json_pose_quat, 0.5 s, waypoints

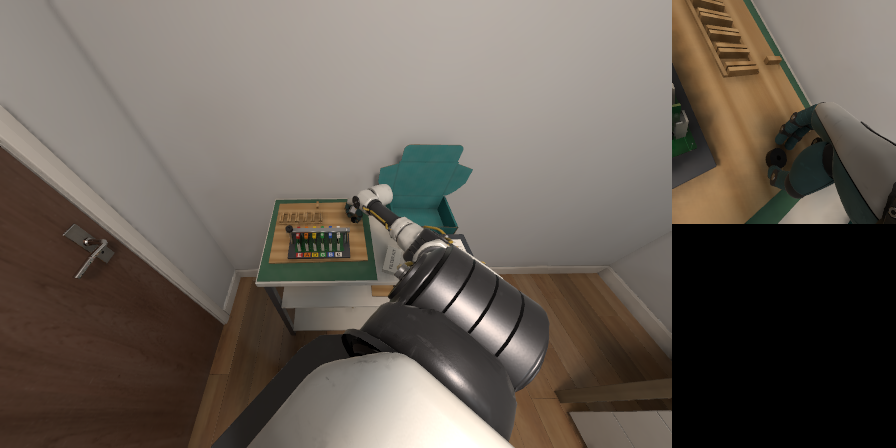R 428 -595 32, 0 0 -100, 98 -20 0, 29, tips 16 26 124, 23 69 125, 6 70 125, -10 40 66, -22 39 59. Base. Head -47 49. Camera 43 -63 753, 44 -48 -76, -74 -68 0
{"arm": {"position": [0.428, -0.595, 0.032], "rotation": [0.001, -0.774, -0.633, 0.000], "gripper": 0.029, "thumb": [0.016, 0.026, 0.124], "index": [0.023, 0.069, 0.125], "middle": [0.006, 0.070, 0.125], "ring": [-0.010, 0.040, 0.066], "little": [-0.022, 0.039, 0.059]}, "base": [0.000, 0.000, 0.000], "head": [-0.827, 0.862]}

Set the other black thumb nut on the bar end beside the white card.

{"arm": {"position": [0.427, -0.595, 0.024], "rotation": [-0.001, -0.775, -0.632, -0.004], "gripper": 0.026, "thumb": [0.015, 0.027, 0.124], "index": [0.023, 0.067, 0.125], "middle": [0.006, 0.068, 0.125]}}
